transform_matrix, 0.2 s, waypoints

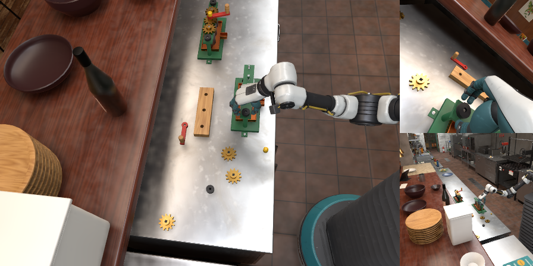R 553 -407 124, 0 0 -100, 98 -18 0, 38, tips 15 20 124, 24 73 125, 6 74 126, -10 40 66, -21 39 59. Base. Camera 641 140 1078, 8 -45 -89, -99 4 -11
matrix: 0.181 0.984 0.000 0.553 0.984 -0.181 0.003 -0.407 0.003 0.000 -1.000 0.124; gripper: 0.038; thumb: 0.015 0.020 0.124; index: 0.024 0.073 0.125; middle: 0.006 0.074 0.126; ring: -0.010 0.040 0.066; little: -0.021 0.039 0.059
base: 0.000 0.000 0.000

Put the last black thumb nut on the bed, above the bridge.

matrix: 0.176 0.984 0.013 0.557 0.984 -0.176 0.002 -0.401 0.004 0.012 -1.000 0.136; gripper: 0.043; thumb: 0.015 0.017 0.124; index: 0.024 0.075 0.125; middle: 0.006 0.076 0.126
